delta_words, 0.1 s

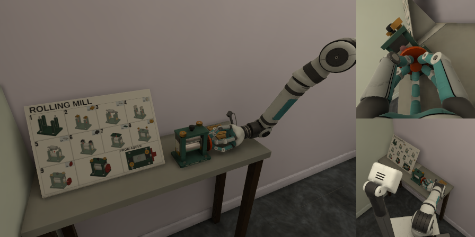R 146 506 766, -96 10 -27, 10 99 0, 25, tips 0 -20 146, 20 -6 146, 12 17 146, -12 17 147, -19 -6 146. Base. Camera 1364, 0 46 89, 100 0 0

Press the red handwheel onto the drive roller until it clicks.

R right 9 away 5 tipaway 0 open 10t500493500i507497500m504505500r495506500l493497500 B500500500
